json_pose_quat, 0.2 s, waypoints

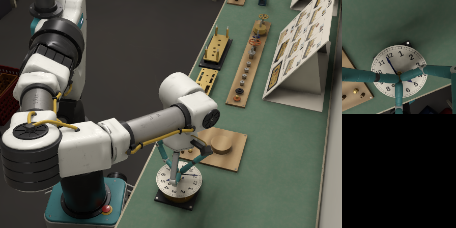R 378 -310 50, 0 0 -100, -94 -34 0, 5, tips 0 -7 164, 8 5 167, -10 5 168. Camera 407 -1067 983, -5 73 -68, 100 7 0
{"arm": {"position": [0.378, -0.310, 0.050], "rotation": [0.000, -0.818, 0.576, -0.002], "gripper": 0.005, "thumb": [0.000, -0.007, 0.164], "index": [0.008, 0.005, 0.167], "middle": [-0.010, 0.005, 0.168]}}

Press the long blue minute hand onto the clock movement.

{"arm": {"position": [0.379, -0.311, 0.047], "rotation": [-0.001, -0.816, 0.578, 0.000], "gripper": 0.000, "thumb": [0.000, -0.001, 0.162], "index": [-0.004, -0.003, 0.161], "middle": [0.002, -0.002, 0.160]}}
